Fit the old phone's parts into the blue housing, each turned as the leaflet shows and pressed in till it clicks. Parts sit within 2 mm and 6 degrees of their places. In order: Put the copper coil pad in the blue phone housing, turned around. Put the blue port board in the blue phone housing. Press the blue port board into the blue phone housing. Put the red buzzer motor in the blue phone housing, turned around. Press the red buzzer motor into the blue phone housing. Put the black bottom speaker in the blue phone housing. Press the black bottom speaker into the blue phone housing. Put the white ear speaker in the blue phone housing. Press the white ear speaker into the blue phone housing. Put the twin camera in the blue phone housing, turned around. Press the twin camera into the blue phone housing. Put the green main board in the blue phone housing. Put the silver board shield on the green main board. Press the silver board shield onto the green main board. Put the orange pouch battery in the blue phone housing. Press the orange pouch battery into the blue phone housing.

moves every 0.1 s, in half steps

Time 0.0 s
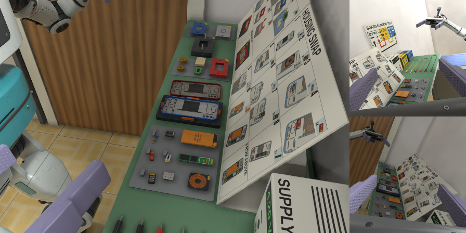C542 R470559295544507589587471460128e386606240 L478566430521507402403512480128e404604483

hold
Le505506496
Le514516488
Le522522483
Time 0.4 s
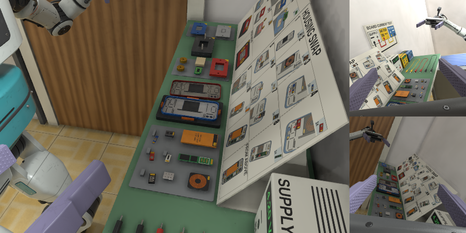C542 R470559295544507589587471460128e386606240 L478566430521507402403512480128e405606482

L501502498500500500460e524520484
L512512488504500500460e520508494
L524522477512502500460
L541536459519504500460
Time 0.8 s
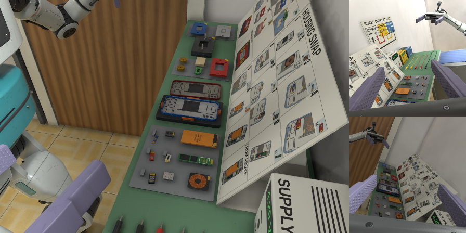C542 R470559295544507589587471460128e386606240 L481568427520511403403513481097e410608480

L554548446524504503460
L558554435527504502467
L556552427528504501500
L552550422528504501500
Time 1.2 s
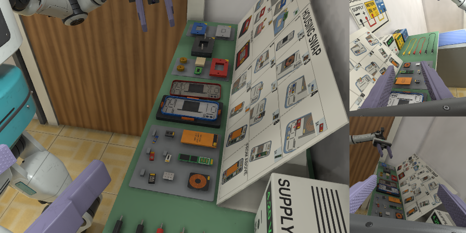C542 R470559295544507589587471460128e386606240 L494581411515532406402515489055e419599485

L549548420527504502500
L541544425523504500500
L532540433521502501500
L529536433521502501500e564482483
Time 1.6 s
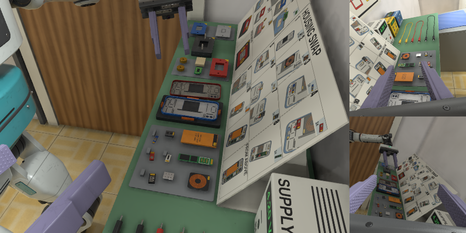C542 R470559295544507589587471460128e386606240 L502590396511548413401514495055e431585488

L527536430521502501500e576512460
L525538424522504502500
L521542416525506501500
L519544411528506501500
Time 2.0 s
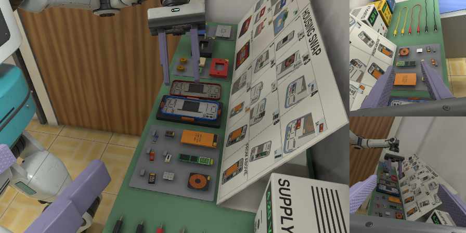C542 R470559295544507589587471460128e386606240 L507599379507563423401513503055e449589477

L519546408529506502500
L516548409531506503500
L512552411531508503500
L511554413533508504500
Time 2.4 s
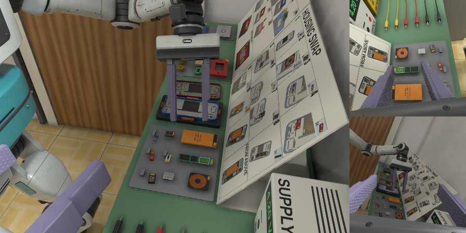C542 R470559295544507589587471460128e386606240 L510610359501580439401509511055e467590457

L513556414533508504500
L512558418531508503500
L512556427528508503500
L512550437524508503500
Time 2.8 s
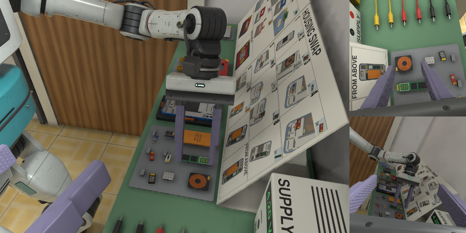C542 R470559295544507589587471460128e386606240 L513622343494591459402502519055e478586433

L512538453518506502500
L507526469512502500500
L504512486505500499500
L500504496
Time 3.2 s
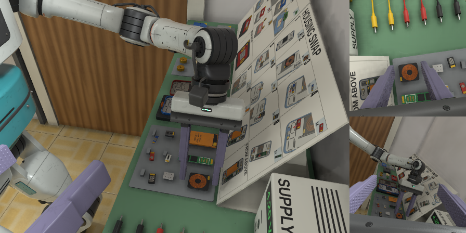C542 R470559295544507589587471460128e386606240 L514627337493594467402500521055e480583421

L500500500500500500500
hold
hold
L500508500
L501516503
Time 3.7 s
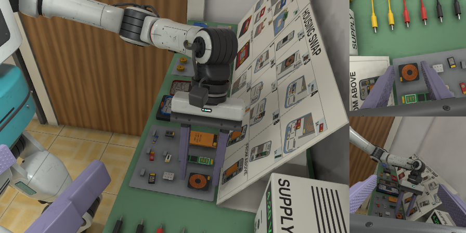C542 R470559295544507589587471460128e386606240 L514628337493594467402500521055e480584421

L501518503
L500516500
L500512500
L500506500
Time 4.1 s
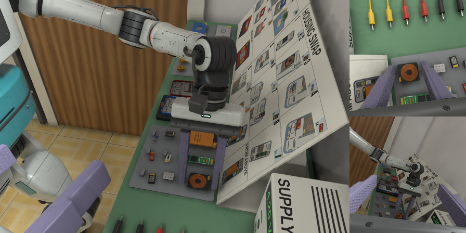C542 R470559295544507589587471460128e386606240 L514631338493594467402500521055e479585421

L500502500
L500500500500500500490
hold
L500500500
hold
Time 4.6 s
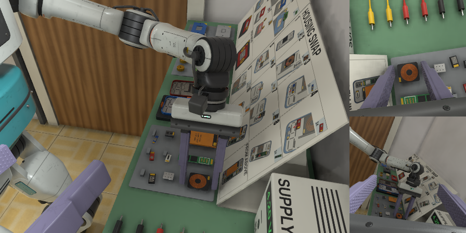C542 R470559295544507589587471460128e386606240 L514631338493594467402500521048e479585421

hold
hold
L500500500500500500495
hold
hold
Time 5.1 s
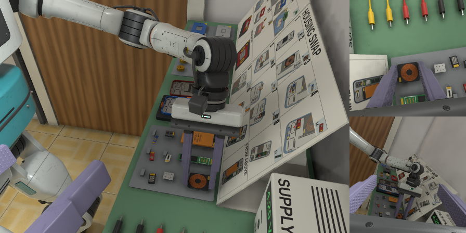C542 R470559295544507589587471460128e386606240 L514631338493594467402500521043e479585421

L500496500
L500490500
L500482500
L500480500
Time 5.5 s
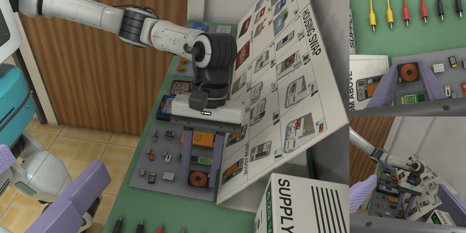C542 R470559295544507589587471460128e386606240 L514629338493594467402500521043e480584421

L500486500
hold
hold
hold
L501498503500492500500
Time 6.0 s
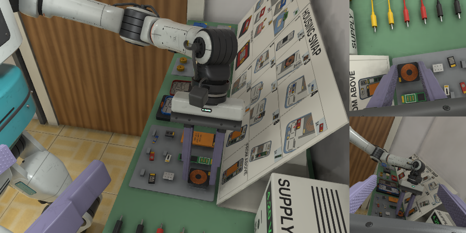C542 R470559295544507589587471460128e386606240 L514628338493594467402500521043e480583421

L502494508500484500500
L501492517500476500500
L503494523500468500500
L503496525499464502500e492516528
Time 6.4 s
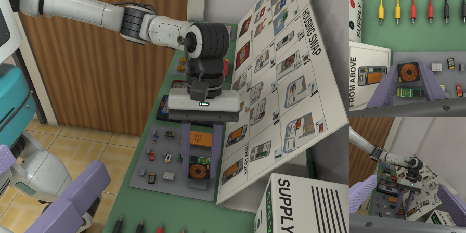C542 R470559295544507589587471460128e386606240 L515626341499594466400500504043e479585426

L503496525499462502500
L503498525500462500500
L505498526501462498500
L502498527502462501500
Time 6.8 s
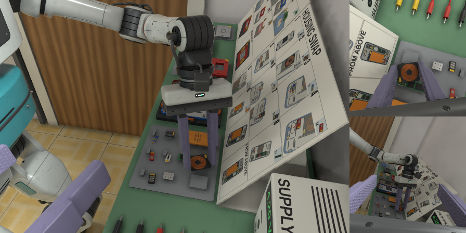C542 R470559295544507589587471460128e386606240 L516626346509594467403501475043e478587432

L502498527502462501500
L504498528500462500500
L504500528500462500500
L502500527500460500500
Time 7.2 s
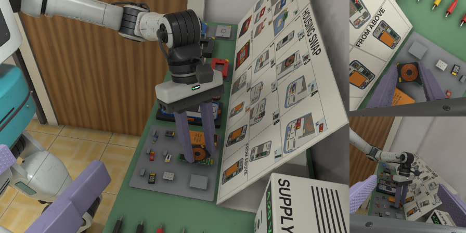C542 R470559295544507589587471460128e386606240 L516625353518594471414500448043e476589437

L502500527500460500500
L501498529500462500500
L503498530502462501500
L503500530502462501500
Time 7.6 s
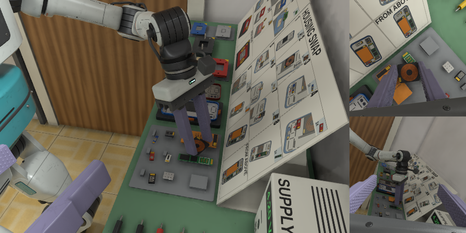C542 R470559295544507589587471460128e386606240 L517625358525594476431500428043e475589439

L502500527500462500500
L501500529500462500500
L501500529500462500500
L501500529500460500500e500494507
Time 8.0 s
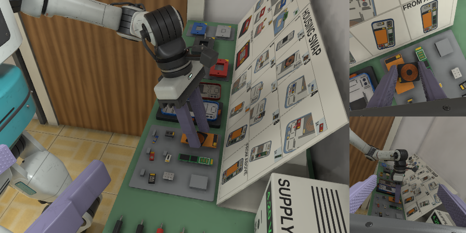C542 R470559295544507589587471460128e386606240 L517625365531594485458500409043e474591441

L501500529502460501500e504486509
L500498531502462501500e507476511
L498500529500462500500e508468517
L500500531500462500500e508470514
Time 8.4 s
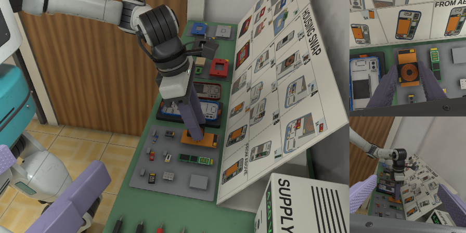C542 R470559295544507589587471460128e386606240 L517625371534594495486500401043e475586443

L500500531500462500500e506474509
L498500529500462500500e506468509
L498500529500462500500e507462511
L498500529499462502500e507462507
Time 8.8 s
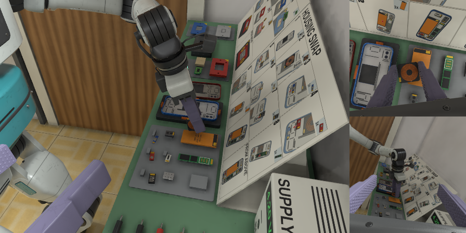C542 R470559295544507589587471460128e386606240 L517625378534594505515500401043e477579446

L498502529501460503500e507470504
L498502529502460501500e506472501
L498500529500462500500e505466503
L498500529500462500500e504464505
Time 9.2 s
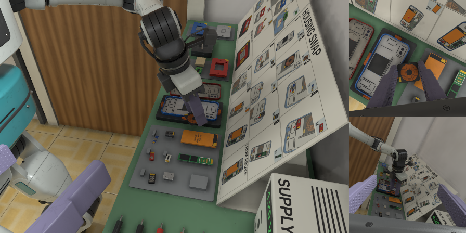C542 R470559295544507589587471460128e386606240 L517625384531594515543500410043e478572447

L497502528500462500500e503464507
L497502528500462500500e502472504
L497500528500462500500e503476499
L497500528500460500500e502478501
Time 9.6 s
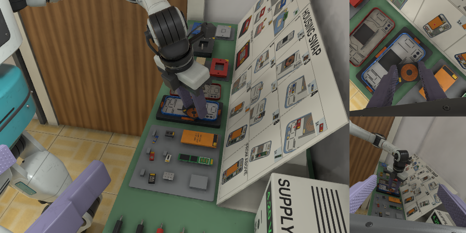C542 R470559295544507589587471460128e386606240 L516625391525594523567500426043e479565447

L497502528500460500500e501476503
L497502528500462500500e500480504
L497502528500462500500e500492500
Re499496502 L497504528502462501500e499486502
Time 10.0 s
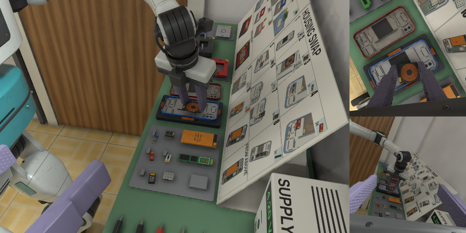C542 R470559295544507589587471460128e386606240 L515626397517594529586500449043e479562448

L498504527500462500500e500482504
L497504524500466500500
L496506521500470500500
L496512514500478500500
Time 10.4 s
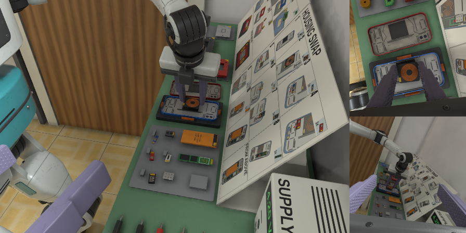C542 R470559295544507589587471460128e386606240 L515627402510594533596500471043e478560449

L498516508500488500500
hold
L500504500
hold
hold
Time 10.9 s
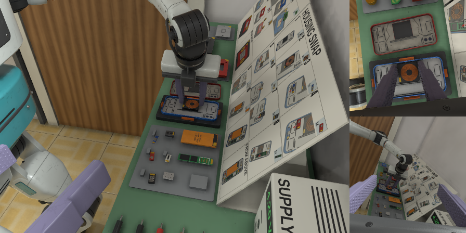C542 R470559295544507589587471460128e386606240 L514629403507594533598500479043e478561449

L500502500
L499504502
L499506502
L500504500500500500515
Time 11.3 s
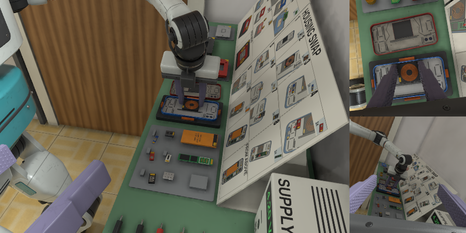C542 R470559295544507589587471460128e386606240 L514630404507594533598500479043e478562449

L500502500500500500504
L500498500
L500492500
L500488500500500500490
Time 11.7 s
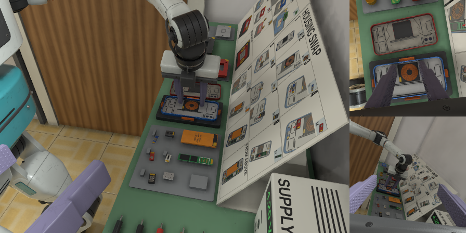C542 R470559295544507589587471460128e386606240 L514629404507594533598500479038e478562449

L500492500500500500470
hold
hold
hold
L501506503
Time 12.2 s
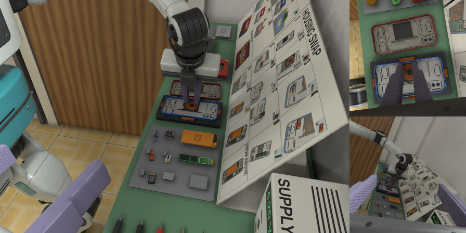C542 R470559295544507589587471460128e386606240 L514628404507594533598500479017e478561449

L502510504
L501514503
L499514502
hold
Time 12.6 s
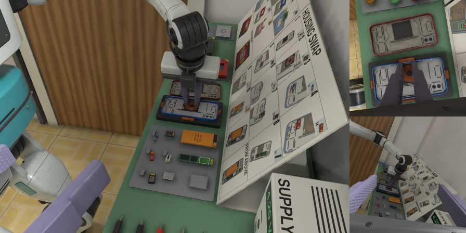C542 R470559295544507589587471460128e386606240 L514630404508594533598499479017e478562450

L499508502
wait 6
L498492499500502500500
L498478496500508500505
L493474489501518498500
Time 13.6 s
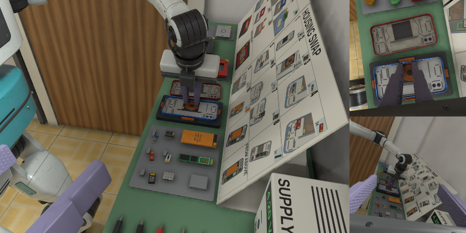C542 R470559295544507589587471460128e386606240 L514628404509594533597500476017e478561450

L488480481502530497500
L487486478502536497500
L486488477502536497497
L484492476502536497500
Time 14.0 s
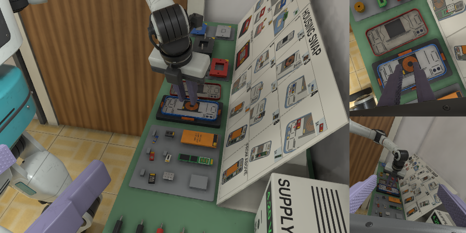C542 R470559295544507589587471460128e386606240 L511625399519593531588498453022e478559450

L485494475502538497500
L485496475502538497500
L484496476502538497500
L484496476502536497500
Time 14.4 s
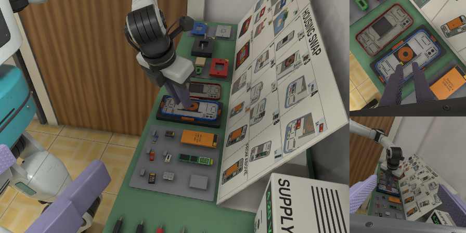C542 R470559295544507589587471460128e386606240 L508624394530592526571496430020e477558451

L485496475502536497500
L485498475502538497500e498488503
L485498475502538497500
L482498475502536497500
